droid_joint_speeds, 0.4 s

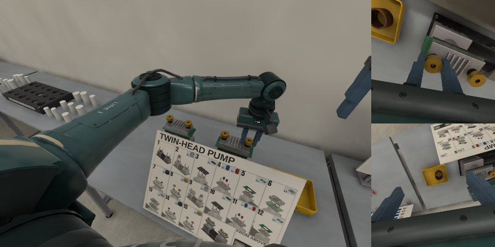R joints 135 35 -105 99 -52 97 -118, 394 -136 477, 0 0 -100, 0 100 0, 110. L joints 85 11 -88 66 85 -89 67, 547 32 210, 0 0 -100, -21 98 0, 28. Torso joints 458. Base. Head 29 40. Camera 105 41 615, 67 37 -64, 48 -88 0

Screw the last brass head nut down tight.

[0.01, -0.01, 0.01, -0.02, 0.01, 0.02, -0.01, 0.00, 0.06, -0.01, -0.07, -0.01, 0.07, 0.01, -2.01, 1.00, -0.009, 0.000, 0.000, 0.000, 0.00, 0.00]
